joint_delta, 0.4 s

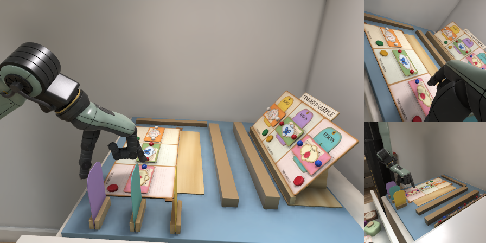R joints 41 -3 122 31 -94 -45, 454 -175 72, 3 1 -100, 98 22 3, 81, tips 20 -12 148, 19 124 149, 8 52 89, -13 49 80. Torso joints 616. Camera 440 -684 378, 30 88 -37, 95 -31 4

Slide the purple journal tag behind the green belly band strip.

R500498497500504497501t500499499i500501500m500500500r500500499 T529
